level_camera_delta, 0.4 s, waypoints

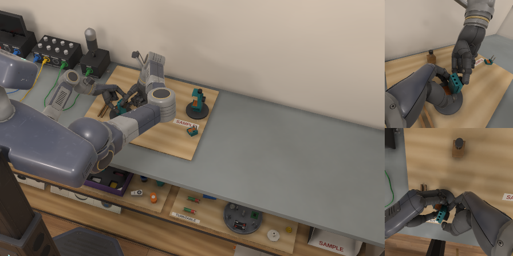R -234 1343 1197, -73 48 -49, 31 87 39, 17, tips 14 24 125, 18 67 125, 7 44 65, -10 42 57, -22 41 52. L -257 1374 1211, 53 73 -44, -63 -1 -78, 28, tips 16 -24 124, 24 -66 124, 6 -67 125, -10 -43 56, -22 -42 51. Base. Camera 2255, 2 78 63, 100 -3 0

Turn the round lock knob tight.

R500501501516500487501t501500500i497503500m500500508r500499505l500498505 L499502501500500500485t496479494i498511497m499508497r500500500l500500500 B500500500
